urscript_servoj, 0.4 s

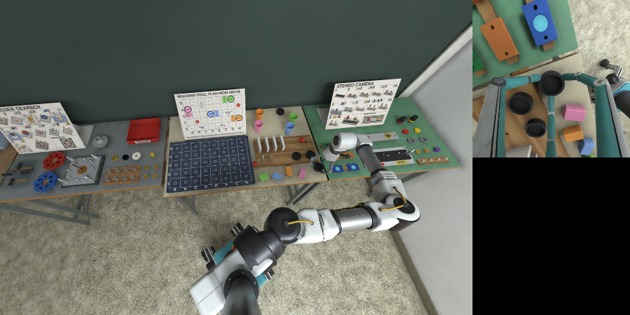R joints 91 124 -103 87 -89 75 43, 138 -727 28, 0 0 -100, -17 99 0, 51, tips 0 -31 199, 28 17 199, -28 17 199. Torso joints 346. Base. Head -36 62. Camera 58 -51 1033, 38 -27 -89, -59 -81 -1
servoj([1.5917, 2.1625, -1.8056, 1.5180, -1.5528, 1.3161, 0.7516])
rq_move(180)
set_thumb([0.000, -0.031, 0.199])
set_index([0.028, 0.017, 0.199])
set_middle([-0.028, 0.017, 0.199])
set_torso([0.346])
set_base([0.000, 0.000, 0.0000])
set_head([-0.6306, 1.0836])

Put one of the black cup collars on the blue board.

servoj([1.5698, 2.1730, -1.7040, 1.5478, -1.5489, 1.3996, 0.7078])
rq_move(202)
set_thumb([0.000, -0.015, 0.195])
set_index([0.007, 0.004, 0.193])
set_middle([-0.007, 0.004, 0.193])
set_torso([0.345])
set_head([-0.6280, 1.0837])
